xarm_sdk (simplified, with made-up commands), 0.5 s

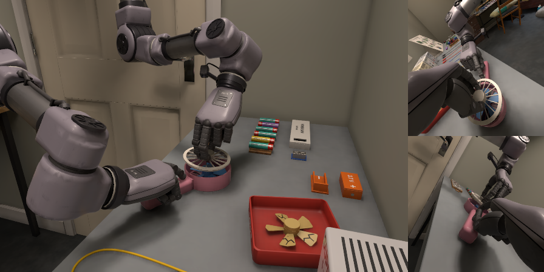R 425 6 7, -3 45 -89, 2 89 45, 0, tips 33 80 92, 26 110 121, 5 41 64, -11 38 58, -27 36 54. L 420 132 72, -8 -3 -100, -30 95 -1, 24, tips 15 -26 124, 22 -65 125, 5 -64 125, -12 -43 56, -28 -40 51. Base. Camera 807 -284 343, -64 67 -38, 73 69 0
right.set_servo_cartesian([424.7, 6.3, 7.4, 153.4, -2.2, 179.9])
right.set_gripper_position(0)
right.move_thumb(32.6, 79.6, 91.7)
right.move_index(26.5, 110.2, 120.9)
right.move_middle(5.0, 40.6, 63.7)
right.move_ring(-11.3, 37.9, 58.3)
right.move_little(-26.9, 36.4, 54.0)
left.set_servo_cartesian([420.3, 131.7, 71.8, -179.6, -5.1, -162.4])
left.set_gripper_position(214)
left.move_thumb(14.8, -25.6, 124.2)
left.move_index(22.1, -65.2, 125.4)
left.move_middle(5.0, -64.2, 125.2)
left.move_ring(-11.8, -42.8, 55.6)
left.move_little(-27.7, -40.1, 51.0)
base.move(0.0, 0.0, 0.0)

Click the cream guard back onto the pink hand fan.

right.set_servo_cartesian([422.5, 5.4, -0.5, 153.8, -1.9, 179.8])
right.move_thumb(32.3, 68.4, 103.2)
right.move_index(26.4, 109.0, 121.4)
right.move_middle(5.0, 40.6, 63.6)
right.move_ring(-11.1, 38.0, 58.2)
right.move_little(-26.6, 36.4, 53.9)
left.set_servo_cartesian([422.8, 133.1, 57.2, -179.6, -4.0, -162.4])
left.set_gripper_position(81)
left.move_thumb(17.8, -53.2, 115.2)
left.move_index(21.1, -50.2, 120.7)
left.move_middle(5.0, -51.8, 120.1)
left.move_ring(-11.6, -42.3, 56.1)
left.move_little(-27.3, -39.4, 51.4)
base.move(-0.2, -0.2, 0.0)
